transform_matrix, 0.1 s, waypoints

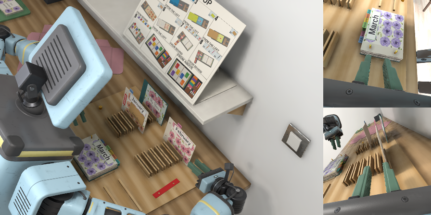R 610 -258 75, -4 99 -17, 97 0 -23, 24. L 343 119 90, 1 -73 -69, -100 -1 -1, 24. Base. Camera -156 -919 1380, 45 53 -72, 82 -56 10
right matrix: 0.230 0.973 -0.039 0.610 0.170 -0.001 0.985 -0.258 0.958 -0.233 -0.165 0.075; gripper: 0.024
left matrix: 0.000 -1.000 0.013 0.343 -0.686 -0.009 -0.728 0.119 0.728 -0.009 -0.686 0.090; gripper: 0.024
base: 0.000 0.000 0.000

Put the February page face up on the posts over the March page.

right matrix: 0.157 0.987 -0.026 0.627 0.171 -0.001 0.985 -0.261 0.973 -0.159 -0.169 0.071
left matrix: 0.003 -1.000 0.008 0.343 -0.683 -0.008 -0.730 0.119 0.730 -0.003 -0.683 0.091; gripper: 0.025
